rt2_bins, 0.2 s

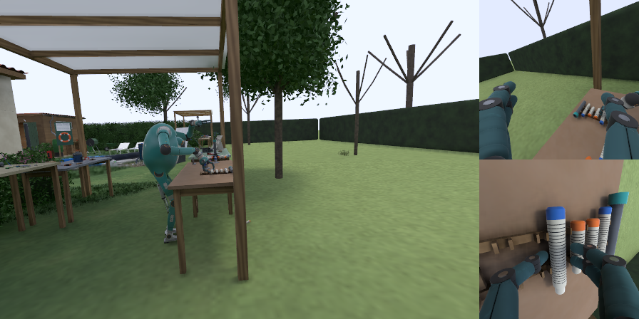R 421 -414 800, 57 -9 -81, 81 -10 58, 33, tips 0 -26 145, 12 25 147, -12 25 147. L 448 19 1263, 54 -84 -7, -82 -51 -25, 126, tips 0 75 145, 12 -74 147, -12 -74 147. Base. Camera 113 -2589 1172, 26 96 -13, 96 -27 -4

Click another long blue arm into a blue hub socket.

0 130 127 123 128 128 128 187 128 128 128 128 128 128 128 128 128 128 128 128 128 128 128 0 128 128 128 128 128 128 128 128 128 128 128 128
